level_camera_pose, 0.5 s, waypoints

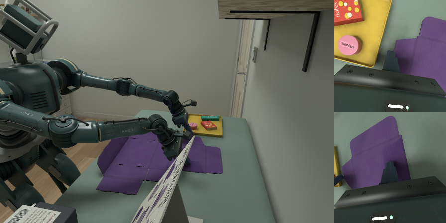R 85 499 775, 56 81 17, -16 30 -94, 0. L 125 498 1015, 50 87 -1, -14 7 -99, 0. Base. Camera 523, 1 35 94, 100 -2 0
R521625444556581517484530406000 L531624504550587499486507401000 B500500500

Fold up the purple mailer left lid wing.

R521629444554582517484530406001 L531619497547586479486484402001
